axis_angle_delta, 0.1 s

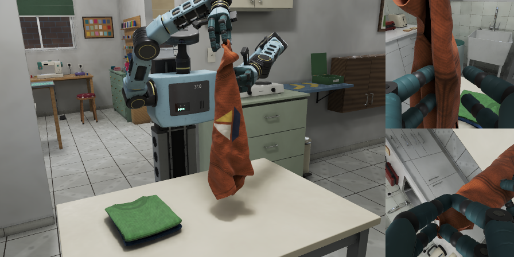R 551 -91 525, 63 -37 -68, -44 55 -71, 0, tips 19 -3 131, 19 7 132, -19 -5 128, -19 -20 129. L 552 -63 403, 43 -88 -17, -90 -44 0, 27, tips 19 22 131, 19 -22 131, -19 -21 131, -19 22 131. Base. Camera 1395 -575 548, -87 40 -27, 42 90 -4

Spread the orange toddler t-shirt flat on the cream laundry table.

right position: 0.0 0.0 0.0; thumb: 0.0 2.8 -2.0; index: 0.0 -3.9 -3.2; middle: 0.0 -2.9 -2.6; ring: 0.0 3.5 -1.9
left position: 0.0 0.0 0.0; gripper: 2.8; thumb: 0.0 0.0 0.0; index: 0.0 0.0 0.0; middle: 0.0 0.0 0.0; ring: 0.0 0.1 0.1
base: 0.0 0.0 0.0
